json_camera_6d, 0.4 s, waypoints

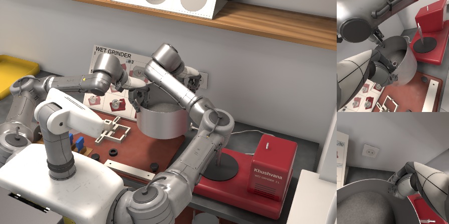R 74 -76 1681, -1 80 60, 85 -30 42, 0, tips 18 45 133, 25 57 135, 7 57 134, -11 46 60. L -109 -13 1591, -1 81 59, -86 29 -41, 0, tips 18 -46 133, 26 -58 135, 5 -58 134, -11 -46 60. Base. Camera 1197, 1 -81 -59
{"right": {"position": [0.074, -0.076, 1.681], "rotation": [-0.520, -0.511, 0.684, 0.854, -0.305, 0.422], "gripper": 0.000, "thumb": [0.018, 0.045, 0.133], "index": [0.025, 0.057, 0.135], "middle": [0.007, 0.057, 0.134], "ring": [-0.011, 0.046, 0.060]}, "left": {"position": [-0.109, -0.013, 1.591], "rotation": [0.506, 0.510, -0.695, -0.862, 0.291, -0.414], "gripper": 0.000, "thumb": [0.018, -0.046, 0.133], "index": [0.026, -0.058, 0.135], "middle": [0.005, -0.058, 0.134], "ring": [-0.011, -0.046, 0.060]}, "base": [0.000, 0.000, 0.000]}

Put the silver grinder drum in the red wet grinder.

{"right": {"position": [0.141, -0.111, 1.596], "rotation": [-0.517, -0.509, 0.688, 0.856, -0.300, 0.421], "gripper": 0.000, "thumb": [0.020, 0.082, 0.112], "index": [0.020, 0.037, 0.124], "middle": [0.005, 0.039, 0.124], "ring": [-0.011, 0.046, 0.061]}, "left": {"position": [-0.043, -0.047, 1.507], "rotation": [0.508, 0.509, -0.695, -0.862, 0.291, -0.416], "gripper": 0.000, "thumb": [0.023, -0.084, 0.111], "index": [0.020, -0.037, 0.124], "middle": [0.006, -0.041, 0.124], "ring": [-0.011, -0.046, 0.061]}, "base": [0.000, 0.000, 0.000]}
